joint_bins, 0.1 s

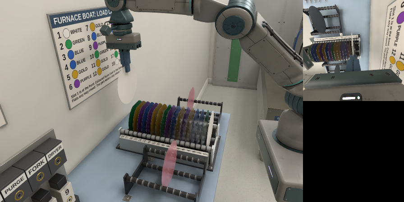R joints -18 41 -34 50 21 94 92, 672 30 331, -1 0 -100, 99 -16 -1, 0. Torso joints 532. Base. Camera 404 749 572, 22 -87 -44, -97 -22 -5

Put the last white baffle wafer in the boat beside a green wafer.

131 131 129 135 129 119 123 0 128 128 128 128
